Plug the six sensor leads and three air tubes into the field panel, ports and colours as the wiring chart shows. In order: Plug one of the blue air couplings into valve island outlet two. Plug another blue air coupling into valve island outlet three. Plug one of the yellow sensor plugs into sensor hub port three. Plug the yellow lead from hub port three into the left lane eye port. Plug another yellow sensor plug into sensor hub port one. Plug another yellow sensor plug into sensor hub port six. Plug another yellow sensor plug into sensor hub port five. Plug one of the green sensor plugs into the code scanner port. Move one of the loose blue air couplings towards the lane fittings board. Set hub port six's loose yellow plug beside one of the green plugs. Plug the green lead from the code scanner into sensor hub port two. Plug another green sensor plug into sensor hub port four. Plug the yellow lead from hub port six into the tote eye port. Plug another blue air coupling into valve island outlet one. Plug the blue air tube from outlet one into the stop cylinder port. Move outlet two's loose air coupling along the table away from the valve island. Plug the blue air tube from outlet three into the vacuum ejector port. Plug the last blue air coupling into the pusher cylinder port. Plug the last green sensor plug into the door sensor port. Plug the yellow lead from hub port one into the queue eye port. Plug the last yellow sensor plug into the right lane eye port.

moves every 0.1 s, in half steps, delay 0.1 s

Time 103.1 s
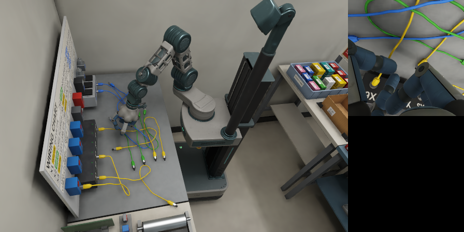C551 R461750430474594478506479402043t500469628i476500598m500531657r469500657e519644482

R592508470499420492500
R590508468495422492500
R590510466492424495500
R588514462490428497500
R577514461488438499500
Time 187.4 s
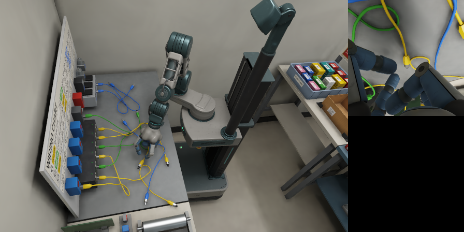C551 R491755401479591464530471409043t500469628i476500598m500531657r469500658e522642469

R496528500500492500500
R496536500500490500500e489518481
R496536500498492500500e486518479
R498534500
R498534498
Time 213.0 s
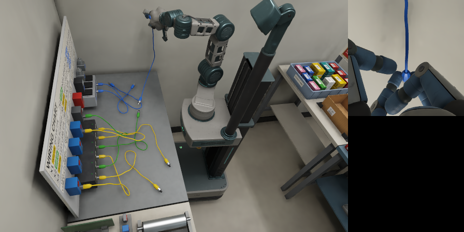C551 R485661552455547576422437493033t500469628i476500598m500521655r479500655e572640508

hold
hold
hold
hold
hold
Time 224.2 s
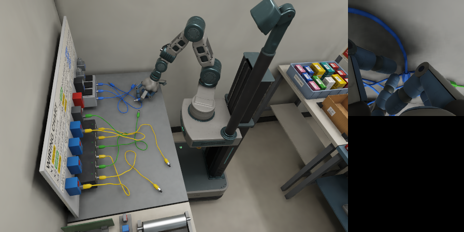C551 R478768505461590480476469408043t500469628i476500598m500530657r470500658e541648515

Rm500488495r512500495
Rm500488495r512500495
Rm500488495r512500495
Rm500488494r512500494
hold
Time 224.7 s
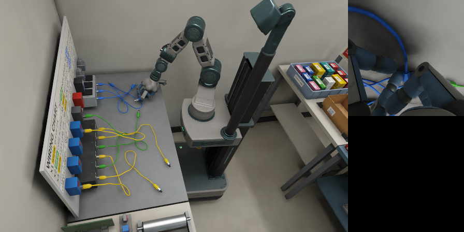C551 R478768505461590480476469408034t500469628i476500598m500521655r479500655e541648515

hold
hold
R496480500r511500495
R488460501
R470440500500504500500
R452430497500508500500
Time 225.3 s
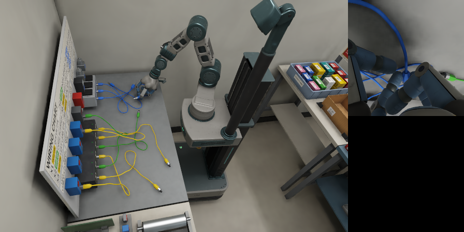C551 R476762505460590480476469408033t500469628i476500598m500521655r479500655e544647515

R432430497500510500500
R420436498500510500500
R414442498500510500500
R412444498500510500500
R412446498500510500500
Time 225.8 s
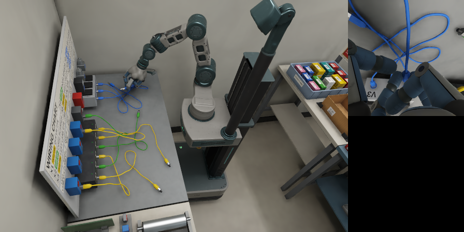C551 R456744504459590484467469411033t500469628i476500598m500521655r479500655e543644512

R410446500500510500500
R410446500500512500500
R412446498500512502500
R409450494500510502500e443518494
R409460492500510502500
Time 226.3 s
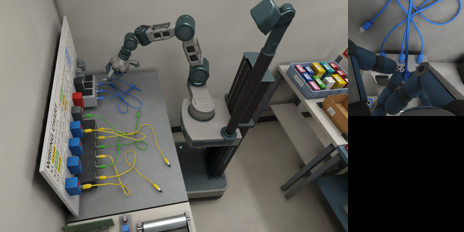C551 R429728504458590488457469415033t500469628i476500598m500521655r479500655e525647511

R417474490
R429486487500504502500
R453494491
R478498496
R492500499
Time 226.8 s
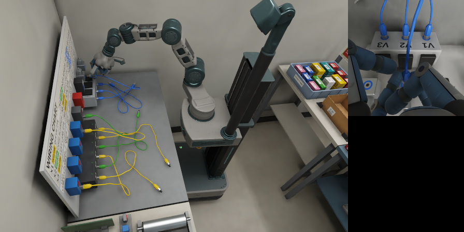C551 R414725502457590489454468417033t500469628i476500598m500521655r479500655e513651509

hold
hold
hold
hold
hold
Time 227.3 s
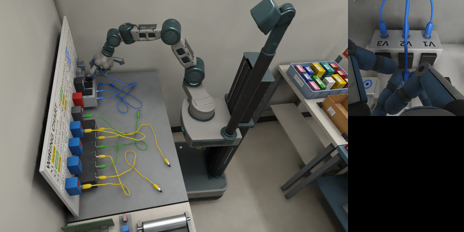C551 R413725502457589490455468417033t500469628i476500598m500521655r479500655e512651508

hold
hold
hold
hold
hold
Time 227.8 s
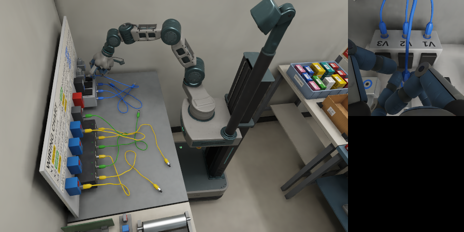C551 R413725502457589490455468417033t500469628i476500598m500521655r479500655e512651509

hold
hold
hold
hold
hold
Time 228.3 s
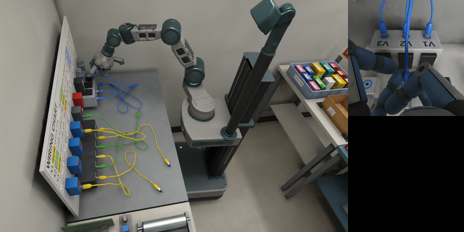C551 R413725502457589490455468417033t500469628i476500598m500521655r479500655e512651509

R498498500502502500500
R494498498502502498500
R492500497
R492502499
R494500498
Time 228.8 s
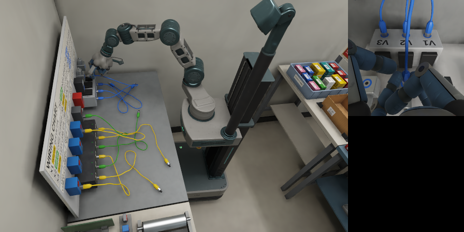C551 R412725501457590491454469417033t500469628i476500598m500521655r479500655e510652508

R494498498
hold
R498500500
hold
hold
R494500498
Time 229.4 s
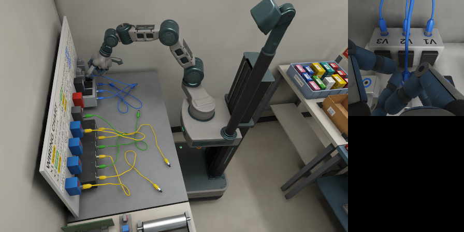C551 R411725501457590491453469417033t500469628i476500598m500521655r479500655e510652508

R488500497500502500500
R486502495
R486502495
R486502497
R484502495
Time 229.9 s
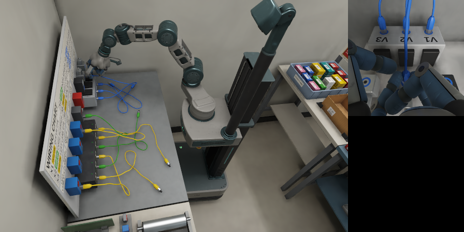C551 R409725501458590491453469417033t500469628i476500598m500520654r479500655e508653507

R482502495
R479500493
R484500495
hold
R494500498
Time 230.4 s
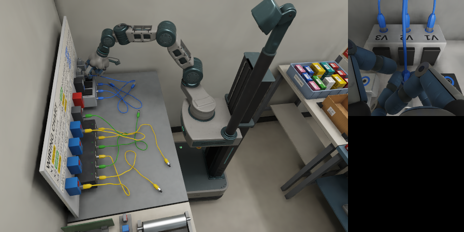C551 R408725500458590491452470417032t500469628i476500598m500520654r480500655e506654507

R500500500
hold
R498500498
hold
hold
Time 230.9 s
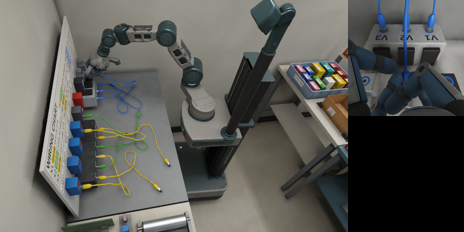C551 R408725500457590491453469417033t500469628i476500598m500521654r479500655e507653507

hold
Rm500505499r495500499
hold
R498500498m500505499r495500499
Rm500505499r495500499
Rm500507501r493500501
Rm500505503r495500502
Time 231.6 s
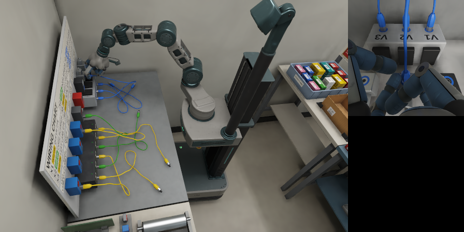C551 R408725500457590491453469417039t500469628i476500598m500526653r474500654e507653507

Rm500500502r498500502
Rm500499502r500500502
Rm500500502r500500502
hold
Rr500500501
hold
R500496502
R507480514498506496500
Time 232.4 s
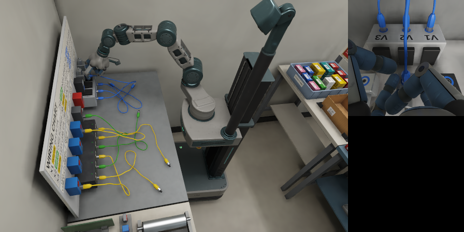C551 R408725500457590491453469417043t500469628i476500598m500531657r469500658e507653507

R516466529495516492500
R524472552495526490500
R527488568495532486500
R530514578495538482500
R532540578495544482500e493514521
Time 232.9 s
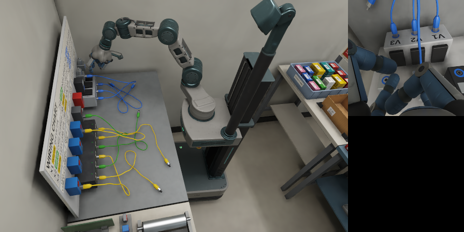C551 R413719511463593495437471428043t500469628i476500598m500531657r469500658e509652510

R534562562495548482500e493516515
R539576543497548482500e490514507
R540586529499548484500
R542588521501546486500
R537580515503540488500
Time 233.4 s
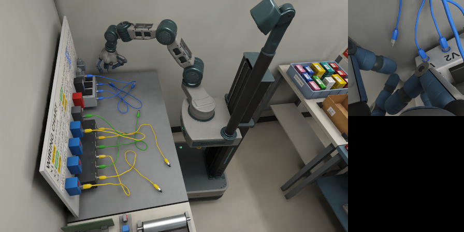C551 R423737526478597504409481464043t500469628i476500598m500531657r469500658e507655513

R531568512503534490500
R521544507502524494500
R510522503502514496500
hold
hold
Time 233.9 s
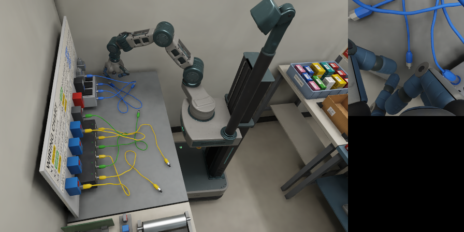C551 R430752529487599510401488490043t500469628i476500598m500531657r469500658e503658512

R500498500500500500500
hold
R500502498
R498516498
R494530498
R492536499
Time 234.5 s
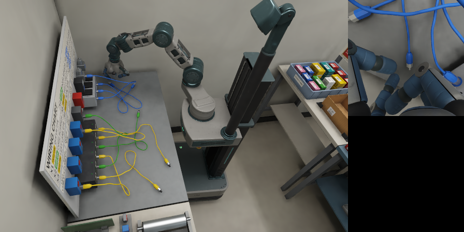C551 R430754529488599510401489490043t500469628i476500598m500531657r469500658e501659512

R494534496
R496534496
R498536498
R502534496
R504528494
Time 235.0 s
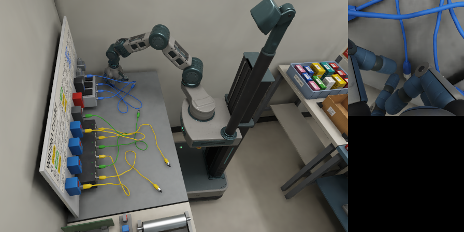C551 R429764528488599510401489490043t500469628i476500598m500531657r469500658e497663512

R506518494
R506508494
hold
R502500498
hold
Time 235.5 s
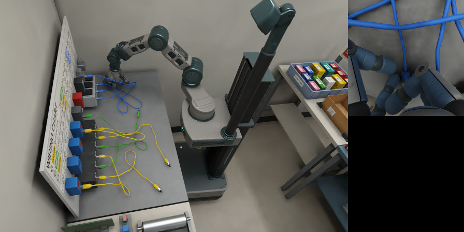C551 R430767527488599510401489490043t500469628i476500598m500531657r469500658e497663511

hold
hold
Rm500495501r505500501
Rm500492499r508500499
Rm500488495r506500501
Rm500488495r510500497
